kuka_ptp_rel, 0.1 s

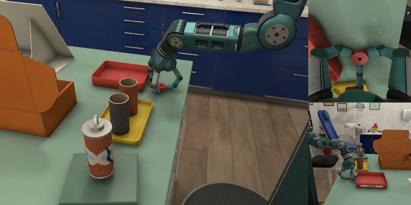R joints -17 -3 90 -26 -55 -136, 410 60 843, 0 0 -100, -95 30 0, 43, tips 0 -30 136, 26 15 136, -25 14 136. Torso joints 834. Base. Camera -33 720 1320, 48 -67 -56, -80 -60 4

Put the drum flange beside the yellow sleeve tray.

PTP_REL {A1 -0.01, A2 -0.03, A3 0.13, A4 0.02, A5 -0.09, A6 -0.04}
GRIP(45.2)
SET_thumb({thumb_x 0.0, thumb_y -0.9, thumb_z 0.5})
